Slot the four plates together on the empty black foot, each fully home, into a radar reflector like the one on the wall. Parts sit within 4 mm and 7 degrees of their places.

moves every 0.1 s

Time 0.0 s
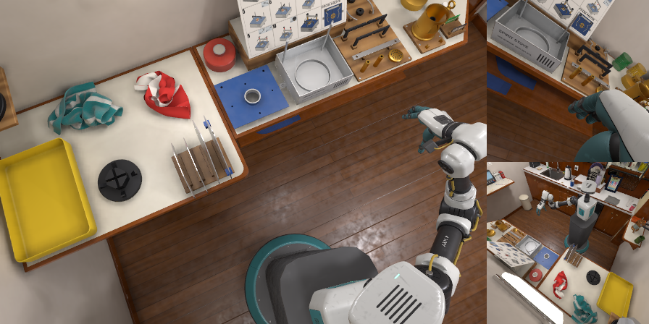C573 R632727345500600500474500597096t515488623i521606624m504606625r487607622l472604602e668745287

R499498499
R499495499
R499488498501500500500e502490497
R499478498e500482496
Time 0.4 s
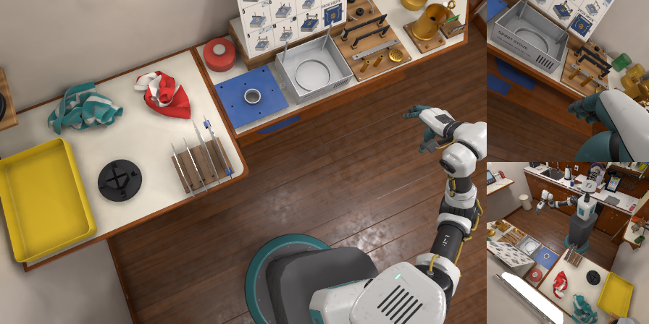C573 R632726345500600500474500597096t515488623i521606624m504606625r487607622l472604602e668744287

R500467496502500500500e501473495
R500460494502500501500e500469498
R500460494502500501500e502469497
R500462495502500501500e503470496
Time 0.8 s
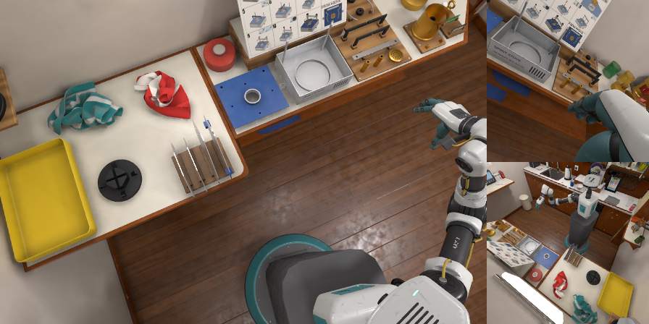C573 R633710343498600503474496596096t515488623i521606624m504606625r487607622l472604602e667732287

R499467496502500500500e503472495
R499468496502500500500e504473494
R499474496502500500500e507475490
R499485497e507484491
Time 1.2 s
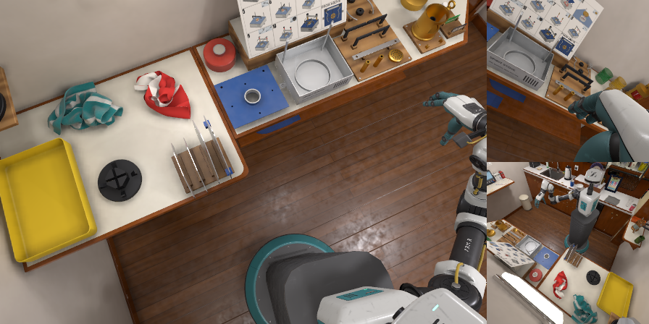C573 R633700342498600506474494596096t515488623i521606624m504606625r487607622l472604602e667722286

Re506493493
hold
hold
hold
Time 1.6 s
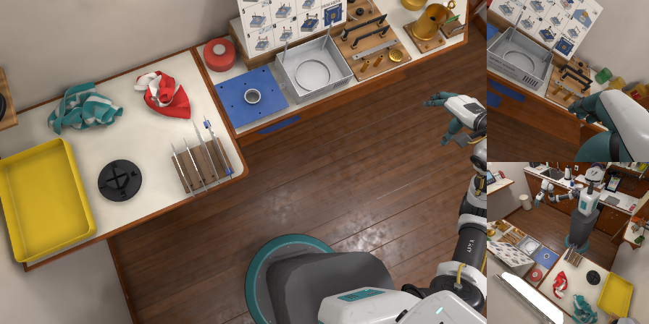C573 R633700342498600506474494596096t515488623i521606624m504606625r487607622l472604602e668721284

hold
B500501501
B499507506
B497516514
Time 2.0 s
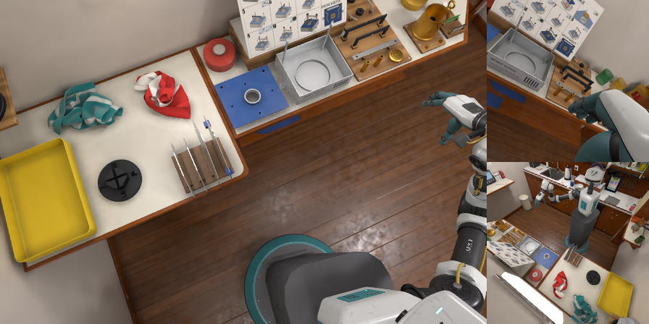C573 R631700342498600506473494596096t515488623i521606624m504606625r487607622l472604602e667721285

B495527523
B493536531
B491545539
B490552545
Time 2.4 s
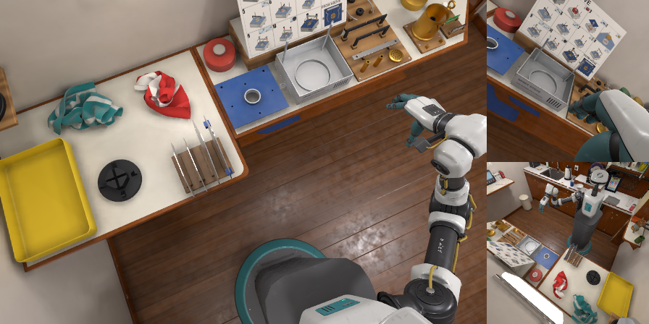C573 R608700340497600506466494594096t515488623i521606624m504606625r487607622l472604602e646721287

B488558550
B487562554
B486564556
B486566559
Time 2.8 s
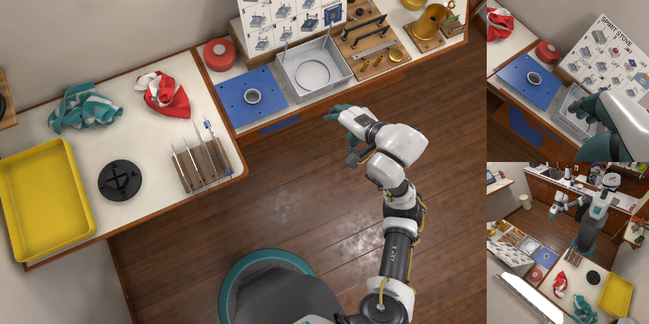C573 R560700330496600505450494586096t515488623i521606624m504606625r487607622l472604602e613721284

B485566558
B486563556
B487560552
B489555548
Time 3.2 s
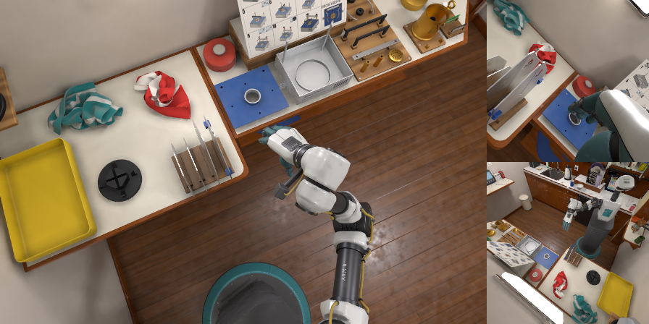C573 R518699313496600505437494578096t515488623i521606624m504606625r487607622l472604602e578721276

B490549543
B492540536
B494532528
B496523520
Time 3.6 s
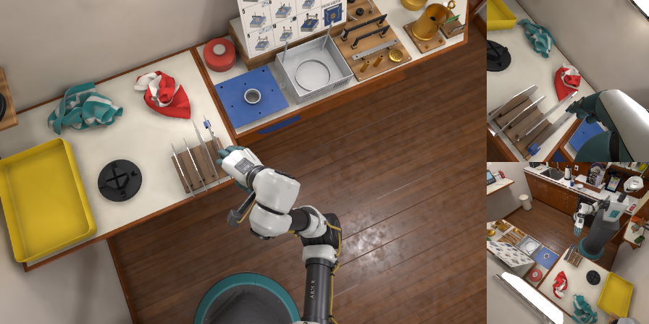C573 R494699299496600504430494571096t515488623i521606624m504606625r487607622l472604602e555720267

B498513512
hold
hold
hold
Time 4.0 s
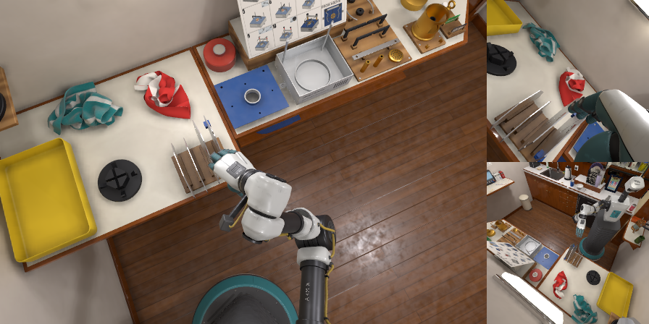C573 R491700298495600504429494570096t515488623i521606624m504606625r487607622l472604602e551720266

hold
hold
hold
hold
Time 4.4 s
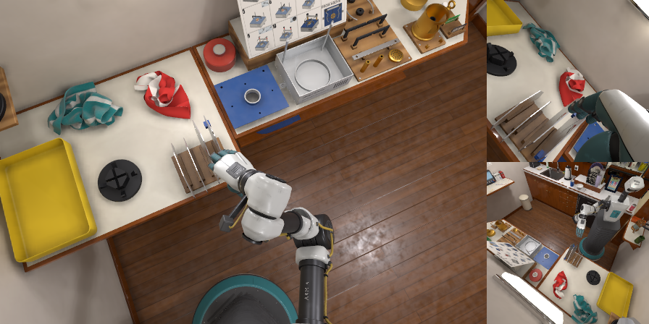C573 R491699298495600504429494570096t515488623i521606624m504606625r487607622l472604602e549721266

hold
hold
R498499503501504502500t500510501i500490501m500489500r500489500l500492504
R496501508502508504500t500512501i500488501m500488500r500488500l500491505
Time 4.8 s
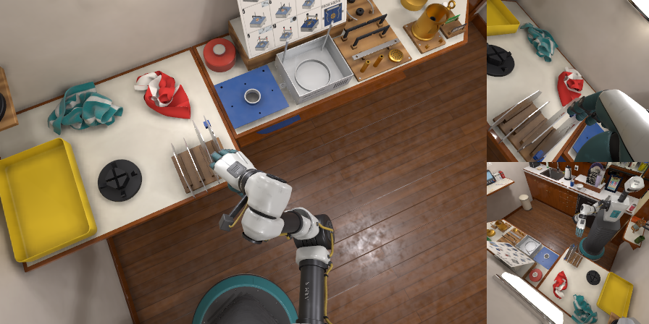C573 R490700299494600505431492572090t515494624i521599626m504600625r488600622l472600605e549721266

R495503515503514507500t500514501i500487500m500488500r500489500
R495505521503519509500t500512500i500489500m500488500r500488500l501493503
R495507523504524511500t500512500i500488500m500488500r500488500l501491503
R494508523504526512500t500512500i500488500m500488500r500488500l500490502
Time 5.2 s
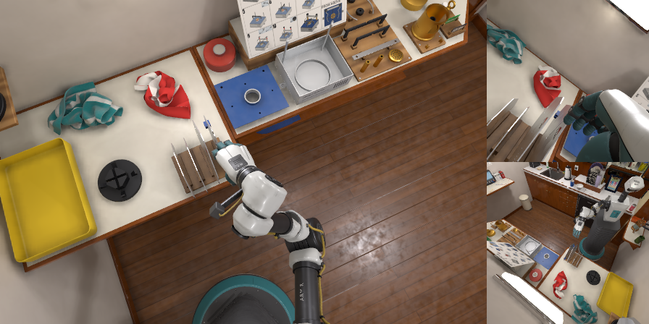C573 R489702306485598510450484585063t515508624i521585625m504586625r488586622l473591609e545727263

R495507519504526513500t500511500i500488500m500488500r500488500l500487501
R496506517504526515500t500510500i500488500m500488500r500488500l500489500
R497505514504526515500t500509500i500488500m500488500r500488500l500490500
R497505511503525516500t500509500m500489500r500489500l500490500
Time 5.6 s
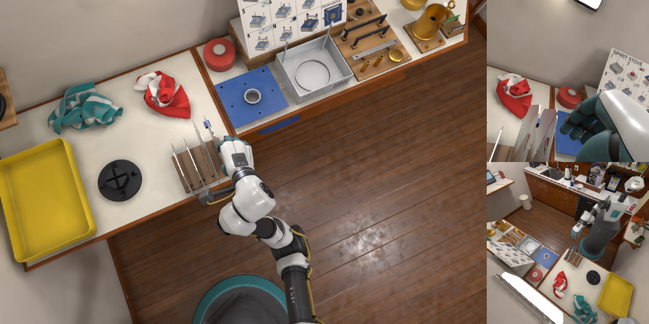C573 R486705315470593523491473596031t515522625i521568626m504569626r488570622l472574610e535737258

R497504509503525516500t500510500i500494500m500495500r500494500l500490500
R498504507502524516500t500504500m500496500r500496500l500496500
R499503506503524517500t500504500i500498500l500497500
R500502504503524517500t500503499i500497499m500497499
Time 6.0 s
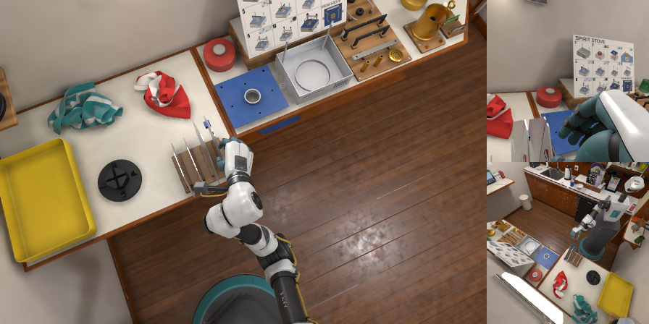C573 R485707319460584537528472592020t515529625i521564625m504564626r488564622l472567610e525743252

R500502503503524517500t500501500i500499500m500499500
R499502502503524517500t500501500
R499502501504524518500
R499502501504524518500
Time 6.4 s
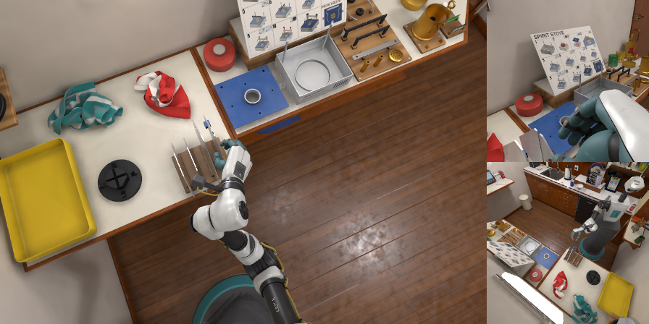C573 R485708320456574552557479579018t515530624i521563625m504563626r488564622l472566610e516748245

R499502501505524517500
R499502501506523516500
R498503502506522515500
R498504503506520513500
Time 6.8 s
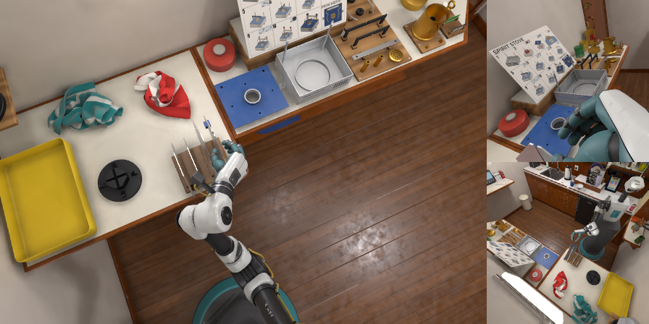C573 R484709322461559571584491553017t515531624i521563626m504563626r488564622l472566610e507750238

R498504505505516509500
R498504505504511505500
R499502503
R499500500501502501500
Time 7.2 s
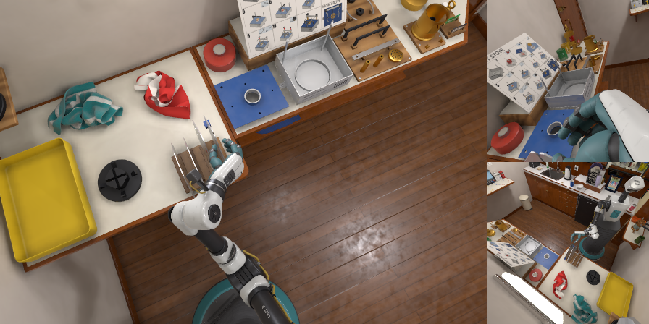C573 R484711325467553578591495541017t515531624i521563626m504563626r488564622l472566610e504750236

hold
hold
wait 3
R501497498
R501496498
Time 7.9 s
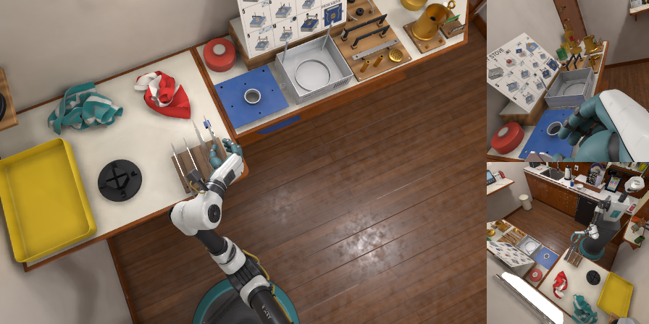C573 R484711325467553578591495541017t515531624i521563626m504563626r488564622l472566610e504750236

hold
hold
hold
R498502501499500500500
R497506505
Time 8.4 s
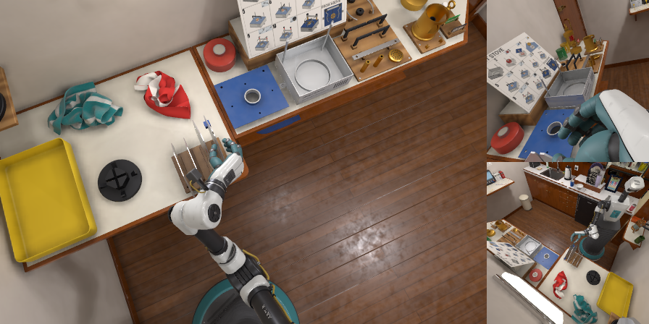C573 R484711325467553578591496541017t515531624i521563626m504563626r488564622l472566610e504750236

R496508508
R496509509
R495509511
R494509512
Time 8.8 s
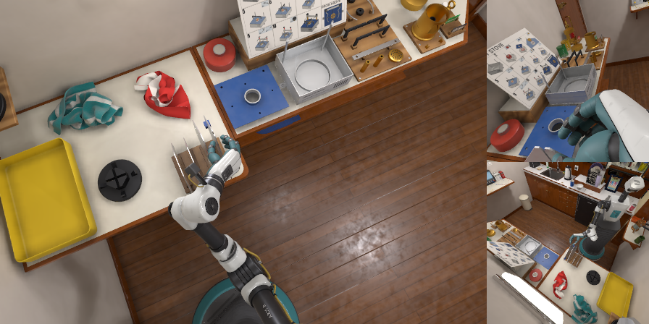C573 R482715330467554578591496541017t515531624i521563626m504563626r488564622l472566610e505750237

R493508513
R493507513t500505500i500495500m500494500r500494500l500494500
R495506511
R497504507t500505500i500494500m500494500r500494500l500494499
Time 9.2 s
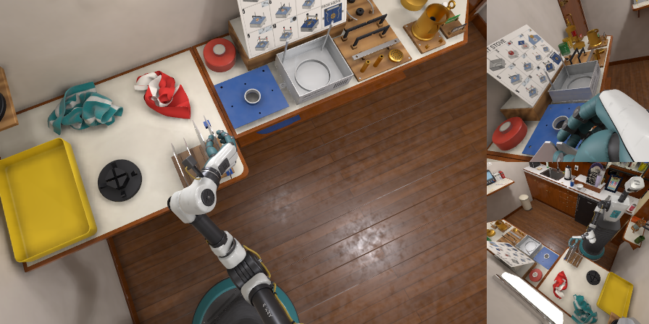C573 R479719335467554578591496541008t515535625i521559626m504558626r488559622l472561610e505749238

Rt500505500i500494500m500494500r500494500l500493499
R499499500t500505500i500494500m500494500r500494500
Rt500505500i500494500m500495500r500495499l501495500
Rt500501499i500498499m500499499r500494499l501495500
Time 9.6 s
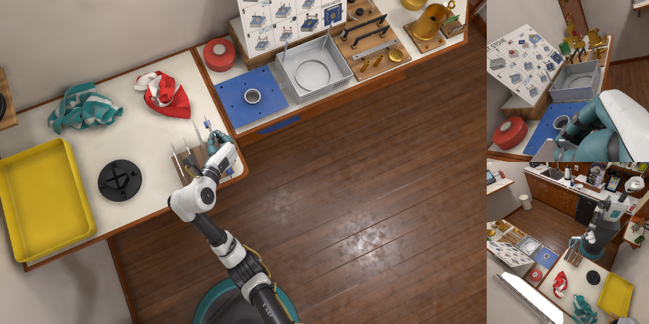C573 R479719336467553578591496541000t515538625i521553626m504553626r487553622l472555609e505749238

Rt501513495i499494497m500497498r500494500l500495500
Rt503524489i499489494m500494496r501497499l500496500
Rt504532484i499486493m501492496r501495498l501499500
R500495498t504530485r501494497l501498499
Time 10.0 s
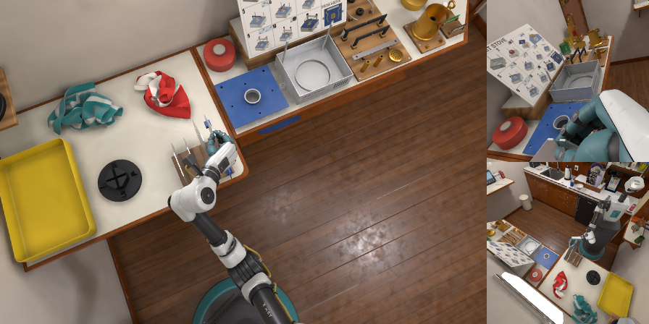C573 R479719336467554578591495542000t515540624i521551625m504552625r487551622l472551609e505749238

R500489498500501501500r501494497
R500481498l501498499
R500475498
R500472497
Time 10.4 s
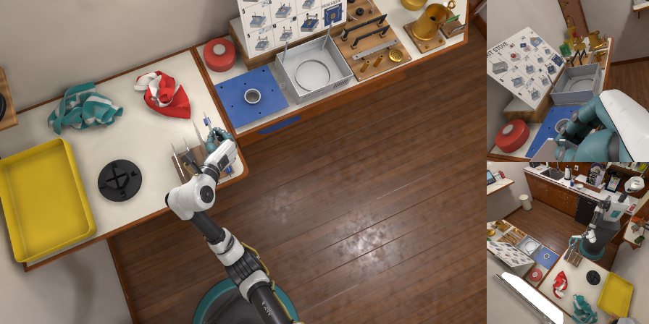C573 R479713336467554578591496541000t515540624i522551625m505552625r487551622l472551609e503746240

R499472497
R496470497501499499500
R491468497502496498500
R483466497503492495500i498484493m500494497r501497499
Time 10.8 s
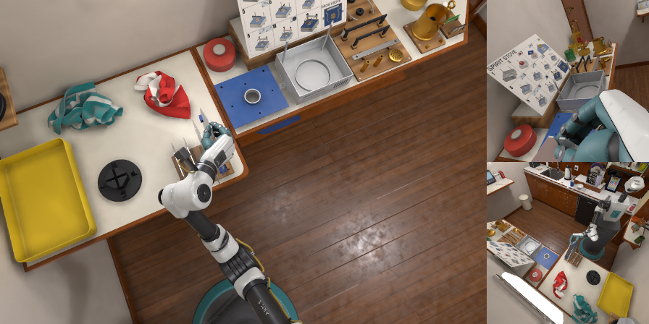C573 R477703335466553578590494544000t516540624i522553625m505551625r488549621l473549608e499741243

R474465496505488493500
R465466494507483491500
R458468493508479490500
R452472491508476491500
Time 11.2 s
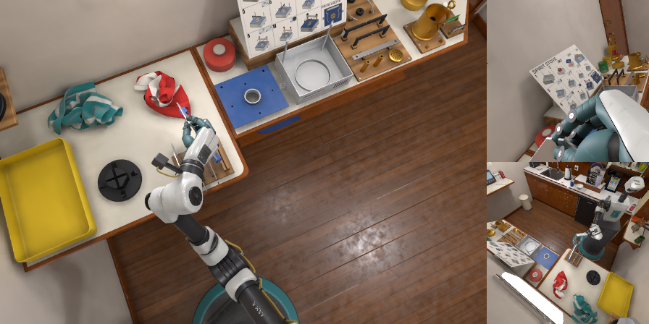C573 R463691333455552573576479562000t517539624i528551625m505551625r488550622l473550609e492736242

R449477491508474493500i492485492l501500500
R448484490507472495500
R447490490506471497500r500495497l499500500
R446496489504470499500i500487495r501493496
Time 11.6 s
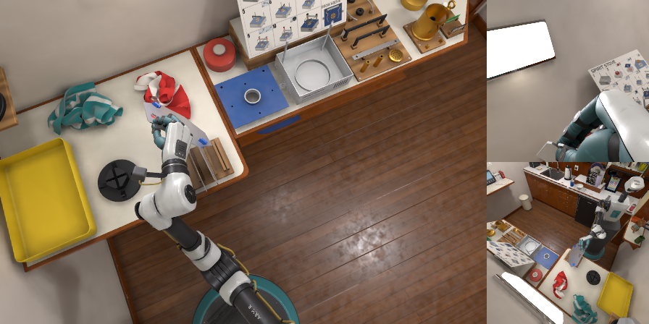C573 R442685330434550557547468582000t513538624i519549624m505552625r487553623l473552609e486734239

R447503488501470501500i501490496l500498499
R448507488498469503500
R450511488496470503500t507532485i500493496m500495497r501493497
R452515487495470503500i500494497
